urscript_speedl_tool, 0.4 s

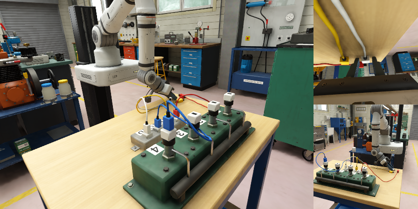R 66 340 933, 54 66 52, -69 0 72, 34. Base. Camera 357, -2 38 93, 100 5 0

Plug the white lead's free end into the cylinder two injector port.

speedl(in_tool([0.001, 0.000, 0.002, 0.00, 0.02, -0.01]), a=5)
rq_move(255)
set_base([0.000, 0.000, 0.000])
